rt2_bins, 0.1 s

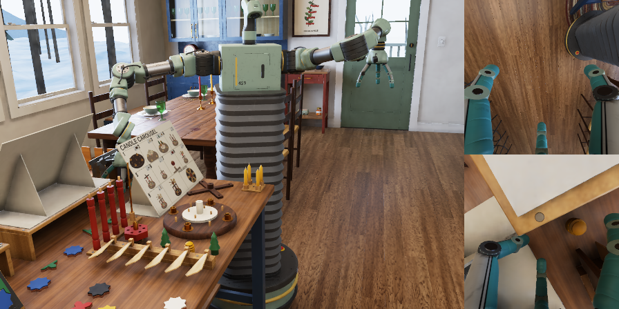R 395 -543 51, 12 -10 -99, -98 -16 -11, 95, tips 0 -31 147, 89 51 135, -27 15 147. L 170 587 388, 1 0 -100, 0 -100 0, 142, tips 0 82 147, 71 -41 147, -71 -41 147. Base. Camera 2014 -241 672, -95 8 -30, 10 99 -3

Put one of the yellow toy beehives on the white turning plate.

0 128 128 126 128 128 128 85 128 128 128 128 128 128 128 128 128 128 128 128 128 128 128 0 128 128 128 128 128 128 128 128 128 128 128 128
